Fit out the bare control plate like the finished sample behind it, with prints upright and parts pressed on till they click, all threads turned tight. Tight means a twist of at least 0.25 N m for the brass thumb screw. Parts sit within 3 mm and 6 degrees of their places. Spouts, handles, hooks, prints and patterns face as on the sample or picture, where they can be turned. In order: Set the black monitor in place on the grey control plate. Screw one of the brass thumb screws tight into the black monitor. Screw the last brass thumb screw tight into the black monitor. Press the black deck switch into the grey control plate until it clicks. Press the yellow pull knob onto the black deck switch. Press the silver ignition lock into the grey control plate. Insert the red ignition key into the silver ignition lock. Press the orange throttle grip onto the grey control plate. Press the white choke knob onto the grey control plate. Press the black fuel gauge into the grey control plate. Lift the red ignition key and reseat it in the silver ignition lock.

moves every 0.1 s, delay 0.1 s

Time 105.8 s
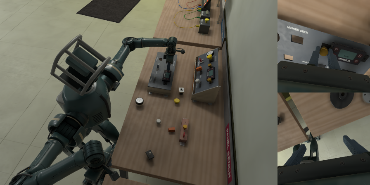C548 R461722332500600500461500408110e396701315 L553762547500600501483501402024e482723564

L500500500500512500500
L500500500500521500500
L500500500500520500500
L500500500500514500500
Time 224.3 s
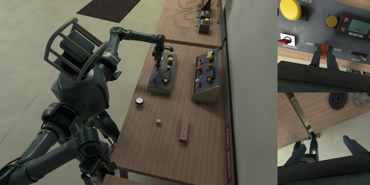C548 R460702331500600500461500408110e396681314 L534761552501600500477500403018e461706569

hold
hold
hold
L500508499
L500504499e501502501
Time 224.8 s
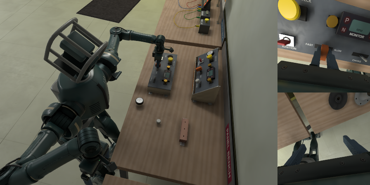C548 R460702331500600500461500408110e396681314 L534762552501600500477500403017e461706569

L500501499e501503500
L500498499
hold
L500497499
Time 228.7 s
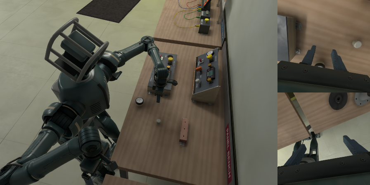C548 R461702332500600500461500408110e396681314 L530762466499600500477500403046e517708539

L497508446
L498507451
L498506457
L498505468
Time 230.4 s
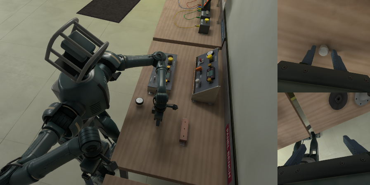C548 R461702332500600500461500408110e396681315 L529778439500600500477500403046e529716513

hold
L500500500500500500460
L500500500500500500460
L500500500500500500460
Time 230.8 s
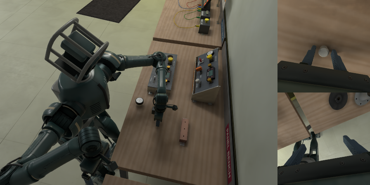C548 R461702332500600500461500408110e396681315 L529778439500600500477500403037e529716513

hold
hold
hold
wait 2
L500493500
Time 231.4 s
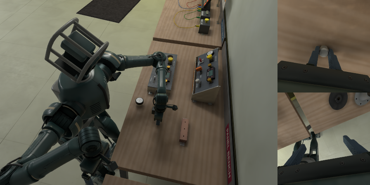C548 R461702332500600500461500408110e396681315 L529778439500600500477500403026e529716513

L500485501
L500480511
L499478523
L499480536
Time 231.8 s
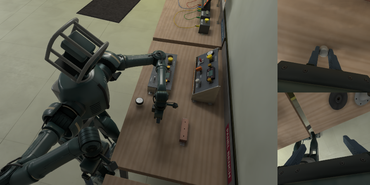C548 R461702331500600500461500408110e396681315 L529771442500600500477500403026e528713519

L499483545e480489545
L499487549e475490546
L499488550e471491545
L499489550
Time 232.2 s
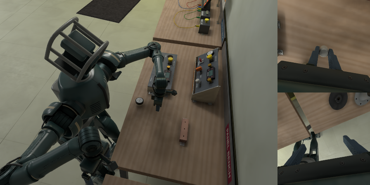C548 R461702332500600500461500408110e396681314 L528765461500600500477500403026e517709538

L499488550
L499488550
L498488549
L498488550
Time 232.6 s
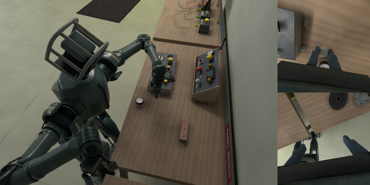C548 R461702332500600500461500408110e396681315 L528759483500600499477499403026e500707555

L499488550
L499488550
L499489548
L499491544
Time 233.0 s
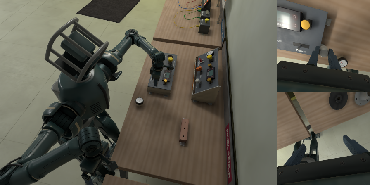C548 R461702332500600500461500408110e396681315 L527754505500600499477499403026e480706565

L499495538
L499500527
L500504516
L500504507
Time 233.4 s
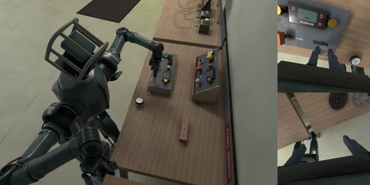C548 R461702332500600500461500408110e396681315 L527753519500600500477500403026e470706568

hold
hold
hold
hold
L500502500
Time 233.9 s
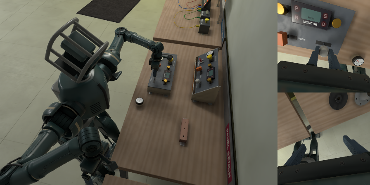C548 R461702332500600500461500408110e396681315 L527753520500600500477500403026e470706568

L500505500
L500506500
L500506500e500503501
L500507500e500503501
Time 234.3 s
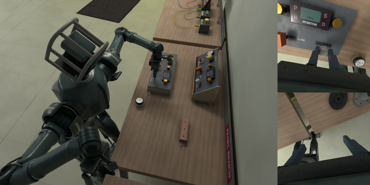C548 R461702332500600500461500408110e396681315 L527756520500600500477500403026e469706568

L500507500e500501500
hold
hold
hold
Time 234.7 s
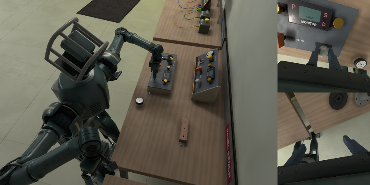C548 R461702332500600500461500408110e396681314 L526758520500600500477500403026e469707568

hold
L500503500
L500505500
L500507500
L500508500
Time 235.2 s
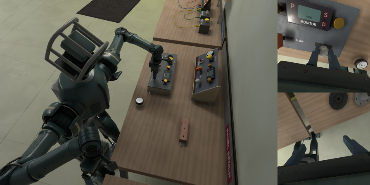C548 R461702332500600500461500408110e396681314 L526759520500600500477500403026e469706568

L500509500
L500512499
L500516499
L500518499
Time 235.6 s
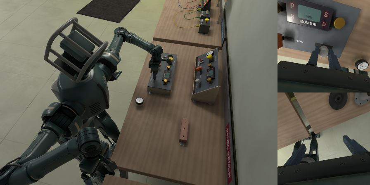C548 R460702331500600500461500408110e396681314 L526760520501600500477501403028e469706568

hold
hold
hold
L499507499
L499504499
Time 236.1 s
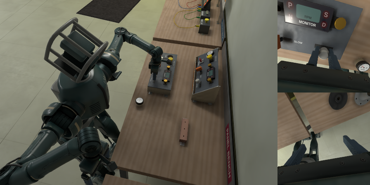C548 R460702332500600500461500408110e396681314 L527762520501600500477500403026e469706568

L499501499
L500499499
L500498499
hold
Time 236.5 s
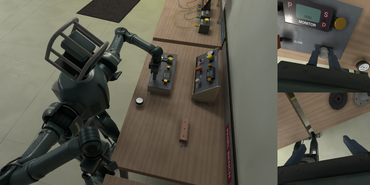C548 R461702332500600500461500408110e396681314 L527762520500600500477500403026e469706568

hold
L500500500500500500500
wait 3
L500500500500500500512
hold
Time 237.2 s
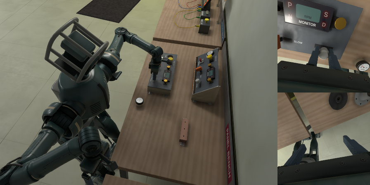C548 R461702332500600500461500408110e396681314 L527762520500600500477500403031e469706568

hold
hold
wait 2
L500492499
L500482499500500501531
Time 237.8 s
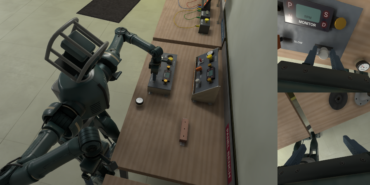C548 R461702332500600500461500408110e396681314 L526761520500600500477500403038e469706568

L500472500
L500465500
L500461500
L500462500
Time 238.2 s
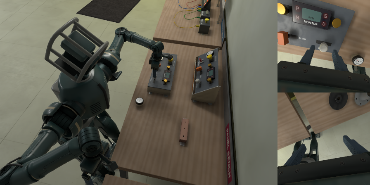C548 R461702332500600500461500408110e396681314 L526748520499600500477500403060e471706568

L500470500
L500480499
L500490500
hold
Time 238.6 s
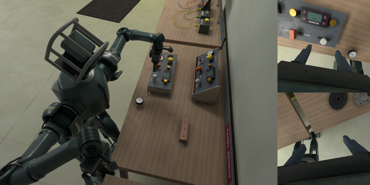C548 R461702332500600500461500408110e396681314 L526736520499600500477500403069e474706567

hold
hold
B499502502
B498507508
B495514517
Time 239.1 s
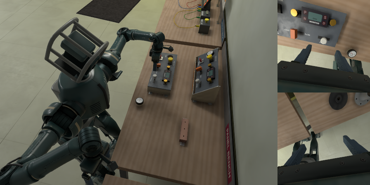C548 R461702332500600500461500408110e397681315 L526736521499600500477500403069e473706569

B493520526
B490526533
B489530537
L500500500 B488533540
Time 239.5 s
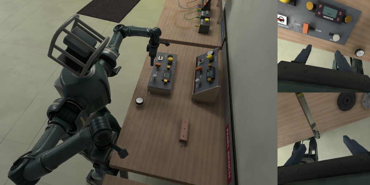C548 R471702346500600500469500405110e410681325 L520736539499600500485500401069e462706584

B488533541
B488531539
B489528535
L500499499 B491523530
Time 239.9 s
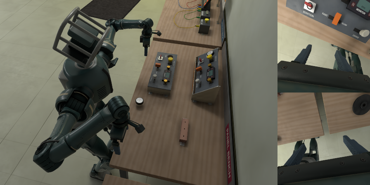C548 R483702368500600500481500402110e424681339 L508736566499600500497500400069e445706602

B494517522
B497510513
hold
hold
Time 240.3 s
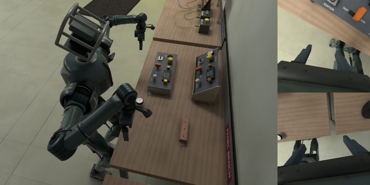C548 R488702379500600500486500401110e430681345 L501736578499600500503500400069e439706609

hold
hold
hold
L504501494500501500503
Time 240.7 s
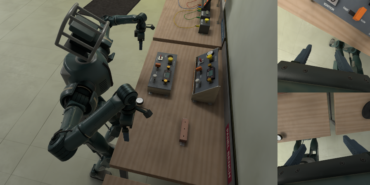C548 R487702378500600500486500401110e429681345 L502736577499600500503500400069e439706609

L510502487500503500500
L516504478500506500500
L521506470500507500500
L524507463500509500500
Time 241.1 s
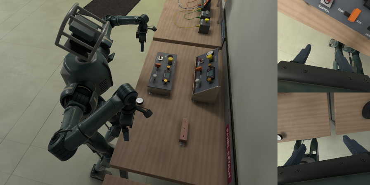C548 R487702378500600500486500401110e429681345 L507737570499600500497500400072e449705608

L526507457500510500500
L523508453499510500500
L518509451499510499500
L512509450500510499500
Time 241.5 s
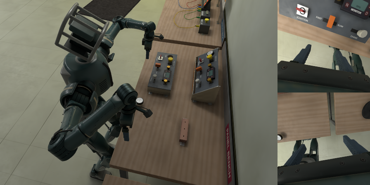C548 R488702378500600500486500401110e429681345 L517741551499600500483500402072e470706603

L508509449500510500500e542500478
L504509448499510500500e539499475
L501509448499510499500
L497509448500511500500
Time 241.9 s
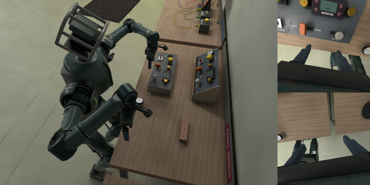C548 R487702378500600500486500401110e429681345 L520745529499600500468500405072e489706592

L494509449500511500500
L490509449499510500500
L485509450499510500500
L480508452499510500500
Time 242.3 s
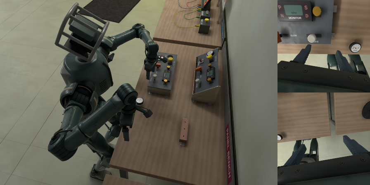C548 R488702378500600500486500401110e429681345 L517749507499600500453500412072e503708576

L477508453500510500500e525501460
L474510455500510500500e522499459
L473512458499510499500e518503458
L476517465499510500500
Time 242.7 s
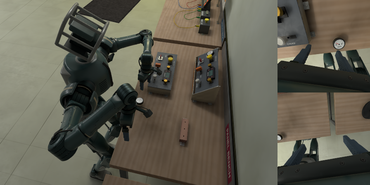C548 R488702378500600500486500401110e429681345 L507753487500600501440500420072e513709558

L482521473499508500500
L490520485500505500500
L497517495500503500500
L500510499499502500500
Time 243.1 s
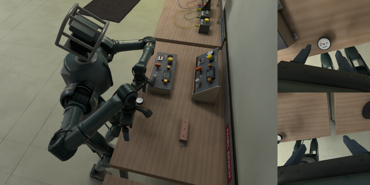C548 R487702378500600500486500401110e429681345 L500761477500600501432501426072e516713549

hold
hold
hold
L500506501
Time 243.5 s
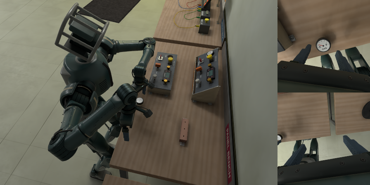C548 R487702378500600500486500401110e429681345 L500763477500600500431500427072e515714550

L500513501
L500519501
L501521500
L501518500
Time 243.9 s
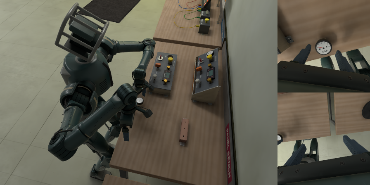C548 R487702378500600500486500401110e429681345 L500770477500600500431500427072e515718551

L500513500
hold
L500502500
hold
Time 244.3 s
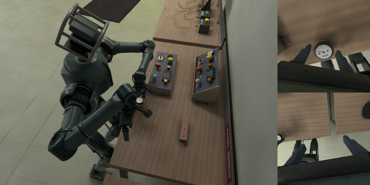C548 R487702378500600500486500401110e429681345 L500773477500600500431500427072e514720551

L500500500500500500460
L500500500500500500460
L500500500500500500460
L500500500500500500460
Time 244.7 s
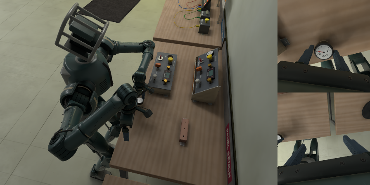C548 R487702378500600500486500401110e429681345 L500774477500600500431500427053e514720551

L500500500500500500490
L500500500500500500490
L500500500500500500490
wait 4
L500492500
L500482500
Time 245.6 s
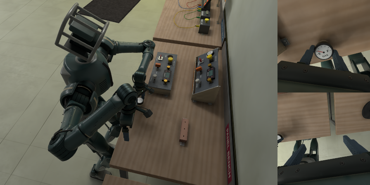C548 R488702378500600500486500401110e429681345 L500772477500600500431500427053e514719551

L500470500
L500461500
L502453504
L505451509501501501500
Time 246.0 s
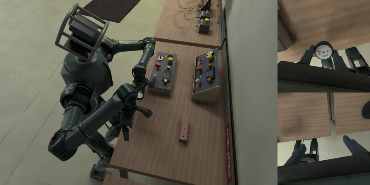C548 R488702378500600500486500401110e429681345 L500756478500600499431500427053e515711551

L512458522e494475522
L519469534e486471538
L524483543e480481546
L526493546500501500500
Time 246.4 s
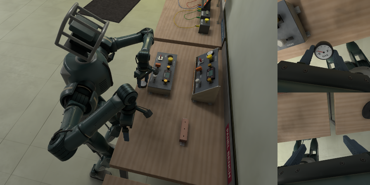C548 R487702378500600500486500401110e429681345 L508742491499600500431499428053e510701565

L526498547
L526501548
L526501548
L527501548501501499500
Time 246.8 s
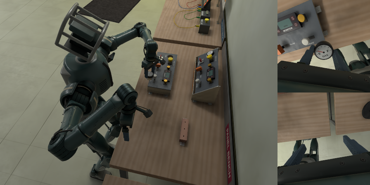C548 R487702378500600500486500401110e429681345 L519742512499600499430499428053e499703582

L527501547
L526501547
L526501548
L526501548500501500500
